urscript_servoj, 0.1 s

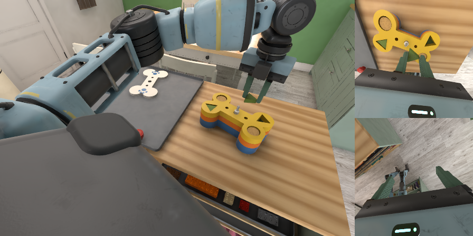R joints 17 132 13 119 129 -73 31, 383 -360 230, 1 0 -100, 0 -100 0, 110. L joints 121 29 -85 78 95 -100 60, 574 173 170, -1 0 -100, 17 -99 0, 30. Torso joints 432. Base. Head 46 46. Camera 156 58 464, 49 50 -72, 72 -70 0
servoj([0.2897, 2.3063, 0.2223, 2.0839, 2.2467, -1.2698, 0.5420]) # right
rq_move(0) # right
servoj([2.1066, 0.5052, -1.4835, 1.3687, 1.6557, -1.7368, 1.0446]) # left
rq_move(185) # left
set_torso([0.432])
set_base([0.000, 0.000, 0.0000])
set_head([0.7974, 0.8014])

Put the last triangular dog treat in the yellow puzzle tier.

servoj([0.2815, 2.3073, 0.2232, 2.0841, 2.2448, -1.2647, 0.5430]) # right
servoj([2.0814, 0.3598, -1.4916, 1.1949, 1.6165, -1.7058, 0.9409]) # left
rq_move(191) # left
set_torso([0.434])
set_base([0.000, 0.000, -0.0001])
